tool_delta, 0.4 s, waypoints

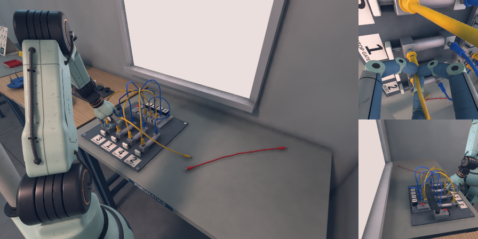R -318 599 751, 34 93 15, 86 -37 36, 2, tips 0 -10 132, 2 4 133, -10 7 133. Base. Camera 693, 0 60 80, 100 1 0

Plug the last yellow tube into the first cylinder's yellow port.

R500495515500500500498t500507495i488490489m512492490 B500500500
